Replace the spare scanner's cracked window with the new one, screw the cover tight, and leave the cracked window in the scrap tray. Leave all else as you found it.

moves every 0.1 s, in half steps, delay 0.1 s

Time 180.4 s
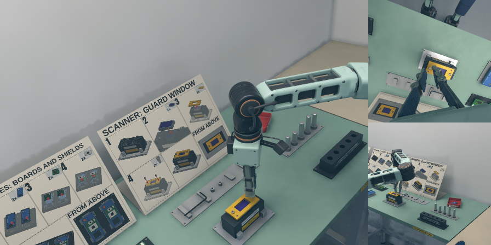C535 R521667399500600500476500403020e609601401

hold
hold
R500506500501500498497
R500512500500500500497
R500518500
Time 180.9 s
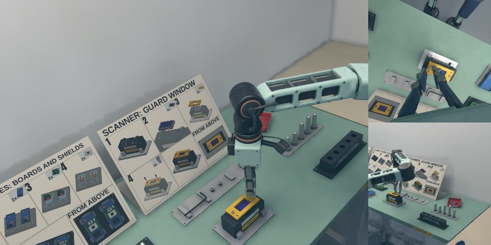C535 R521668399500600500480500402017e609601402

R500518500
R498514499
R498510499
R500506500
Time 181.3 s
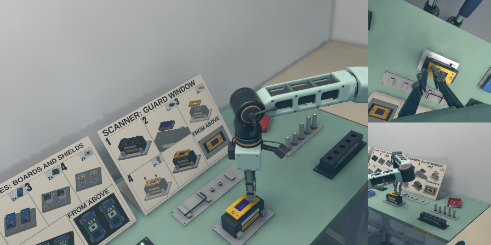C535 R521671399499600500479500402017e609603402

R502504501500500500483
hold
R500500500
hold
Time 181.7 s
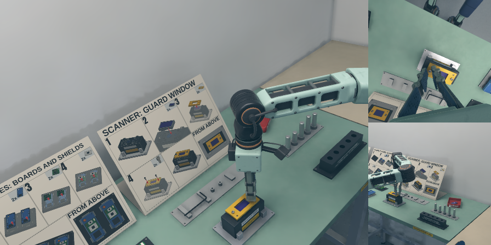C535 R521672399499600500479500402010e610603402

hold
hold
R499498502500508500500
R499498502500550500500e496490498
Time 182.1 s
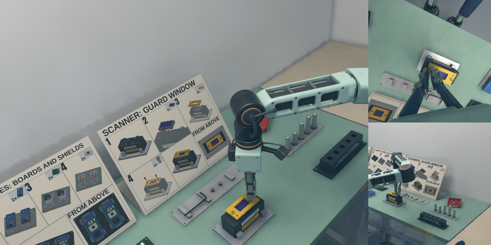C535 R521673399499600500479500402007e609603402

R499498502500594500500
R499498502500614500500e499472493
R499498502500618500500
R499498502500620500500e500470491
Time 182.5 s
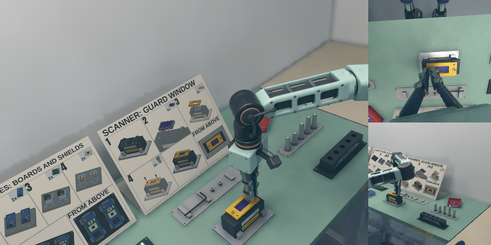C535 R521673399500600500430500428007e609599401

R499500502502620501500
R499500502501620503500
R499500502501620503500e500466487
R499500502500622500500
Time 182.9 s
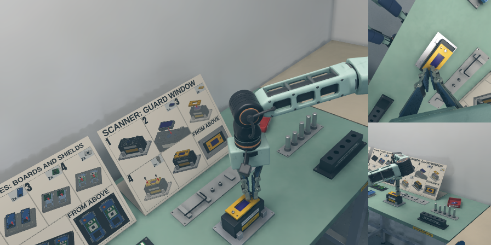C535 R521673399500600500400500509007e608592399

R499500502500618500500e493464486
R499500502502616501500
R499500502502620501500
R499500502502618501500e491462481
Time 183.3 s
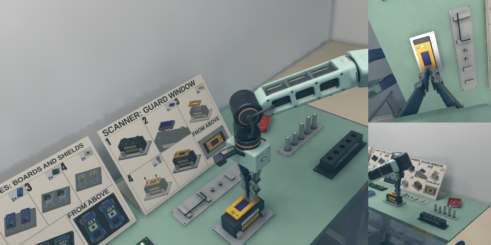C535 R521673399500600500445500584007e607584396

R500500500502618501500
R500500500500618500500
R500500500500618500500
R500500500502618501500e484460473
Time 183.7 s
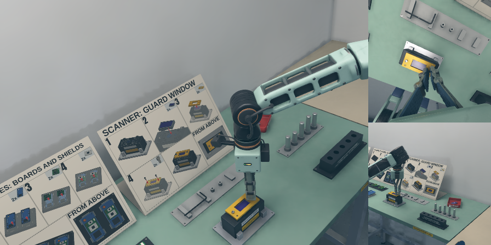C535 R521672399500600500530500596007e604576391

R500500500502618501500
R500500500500618500500
R500502500500616500500
R500502500500616500500e477462469
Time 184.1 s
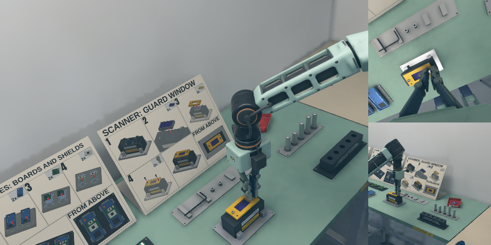C535 R521672400500600500593500537007e600567385

R500502500500618500500
R500502500500618500500
R500502500500620500500e471470467
R500502500500618500500
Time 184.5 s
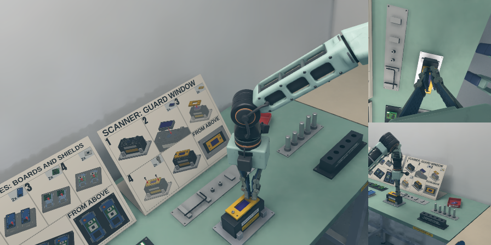C535 R521672400500600500588500452007e594559378

R498502499500610500500
R498502499501568498500
hold
R500502500500502500500
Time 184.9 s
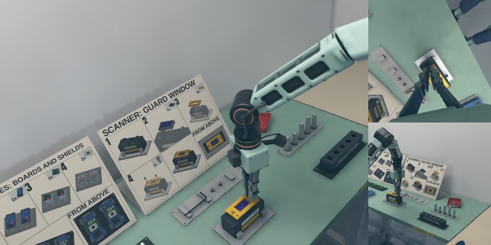C535 R521672400500600500532500405007e589554371

hold
R500502500500500500514
R500502500500500500509
hold
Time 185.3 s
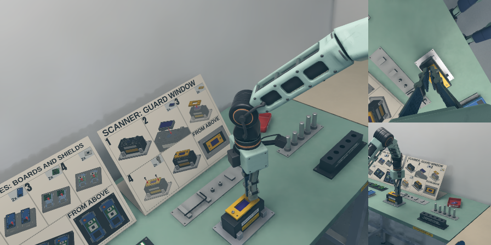C535 R521672400500600500531500405008e589554371

hold
R500502500500490500500
R500502500500450500500e515514520
R500502500500406500500
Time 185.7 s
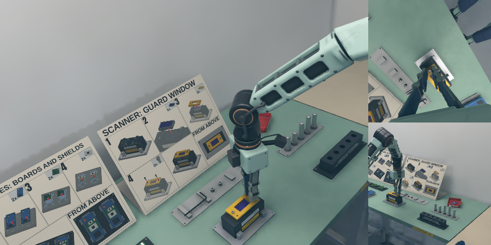C535 R521672400500600500533500406016e589554371

R502502501500386500500
R502502501501380498500
R500502500501382498500e529538538
R499502502500380500500
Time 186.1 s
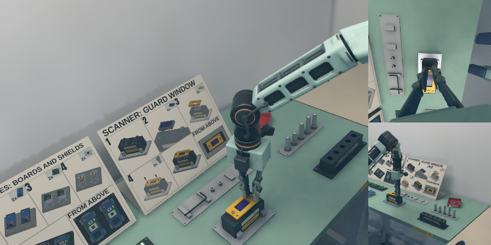C535 R521672399500600500590500456016e594559378

R499502502500382500500
R500500500500382500500
R500500500500384500500e524544533
R500500500500384500500
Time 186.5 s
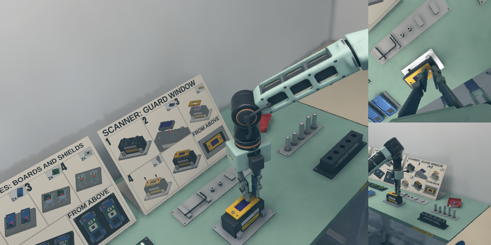C535 R521672399500600500591500542016e601567385

R500500500500384500500
R500500500501380498500
R500500500501380498500e514544526
R500500500501384498500
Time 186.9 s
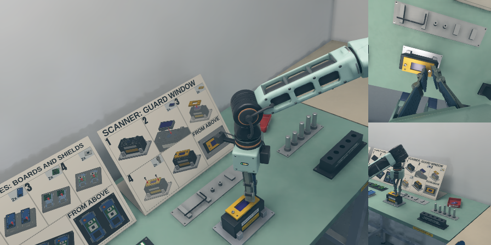C535 R521672399500600500525500597016e605576391

R500500500500384500500
R500500500498384499500e510544520
R500500500501382498500
R500502500501380498500
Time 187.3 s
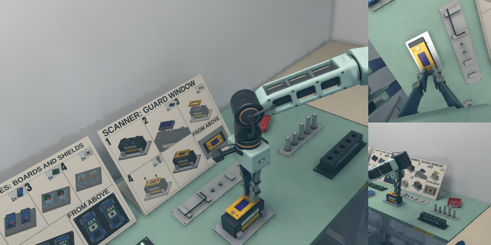C535 R521672399500600500442500581016e608585396

R501500498501382498500e504538515
R500500500501384498500
R500500500501380498500
R500500500501382498500e501536512
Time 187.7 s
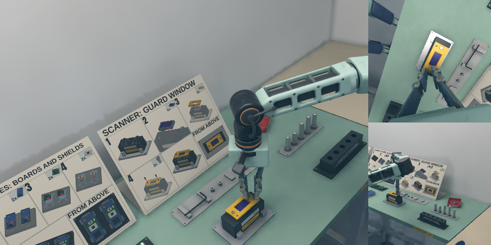C535 R521672399500600500400500506016e609593399

R500500500498382499500
R500502500499382497500
R500500500501382498500e498528508
R500500500501390498500
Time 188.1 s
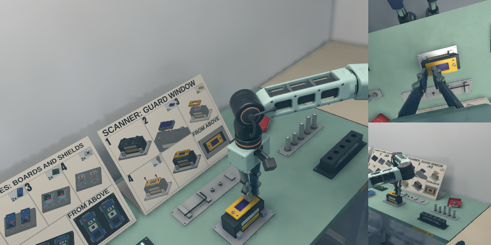C535 R521672399500600500433500426016e609600401

R500500500500430500500
R500500500500476500500
hold
hold
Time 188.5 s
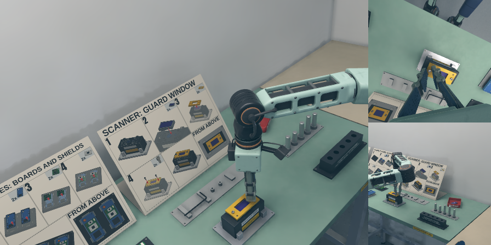C535 R521672399500600500480500402016e609604402

R500500500500500500484
hold
R500502500
hold
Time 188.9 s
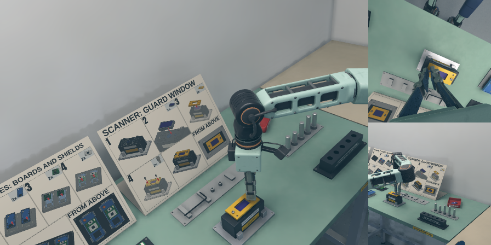C535 R521672399500600500480500402008e609604402

hold
hold
R500502500500508500500
R500502500500550500500e496492498
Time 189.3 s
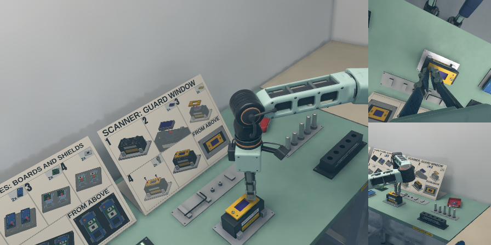C535 R521672399500600500479500402007e609604402

R500502500500594500500
R500502500500614500500e501476494
R499502502499616502500
R499502502499620502500e500472491
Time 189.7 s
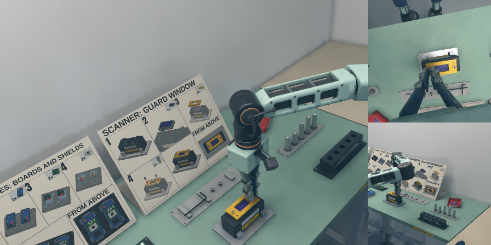C535 R521672399500600500422500437007e609600401

R499502502500620500500
R499502502500618500500e498468490
R499502502502618501500
R499502502502616501500e497466488
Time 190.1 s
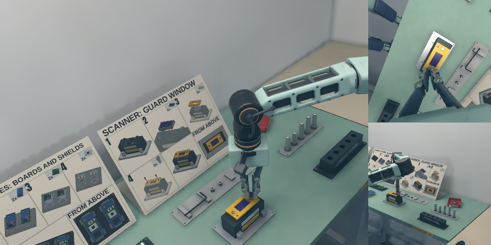C535 R521672399500600500402500522007e608593399

R499502502501616503500
R500502500499620502500
R500502500500618500500e492464483
R500502500500618500500
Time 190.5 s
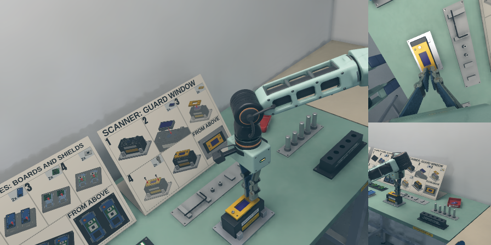C535 R521672399500600499454500589007e607585396

R500502500500618500500
R500502500500616500500e486460478
R500502500500618500500
R500502500500618500500
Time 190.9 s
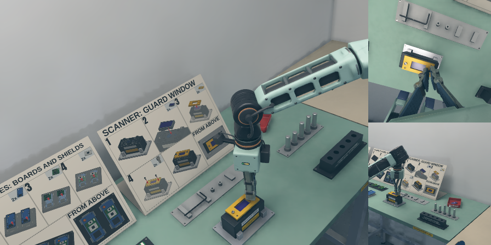C535 R521672399500600500540501592007e605577391

R500502500500618500500e480460473
R500502500500618500500
R500504500500618500500
R500504500501618498500e472462469
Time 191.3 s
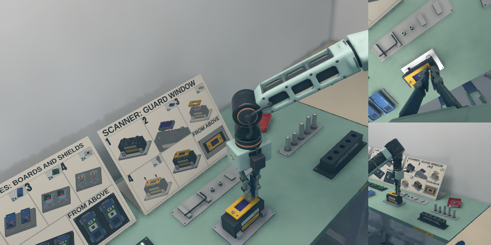C535 R521672400499600500596501527007e601568385

R500504500501618498500
R500504500500618500500
R500504500500618500500
R500504500500616500500e471474471
